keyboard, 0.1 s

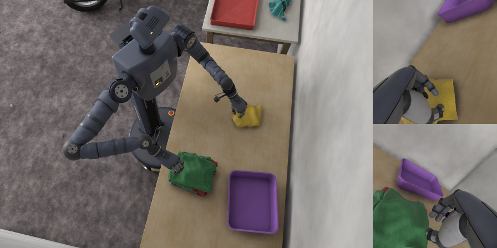R -78 1410 478, 27 95 -15, 83 -31 -46, 20, tips 15 29 124, 21 65 126, 4 65 125, -13 64 121, -27 66 109. L 266 1547 837, 7 100 -7, -69 10 71, 8, tips 15 -29 123, 16 -61 123, 6 -43 73, -10 -40 65, -21 -39 58. Base. Camera 2382, -2 89 45, 100 2 0

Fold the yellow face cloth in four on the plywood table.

R> x1 L> a2 s1 e2 z11 thumb 0 -1 0
